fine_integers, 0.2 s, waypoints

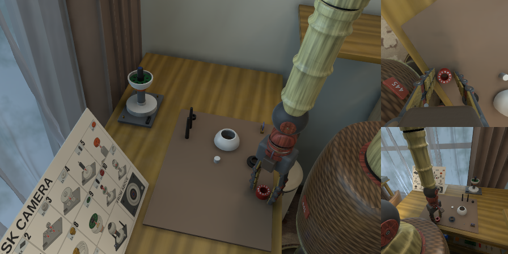R 303 -58 35, 1 0 -100, 80 -60 0, 53. Camera 541 537 829, -2 -72 -69, -100 -4 6
30345,-5814,3453,28118,13983,87,5282

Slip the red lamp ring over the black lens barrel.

30360,-5816,3500,28117,13988,97,2483
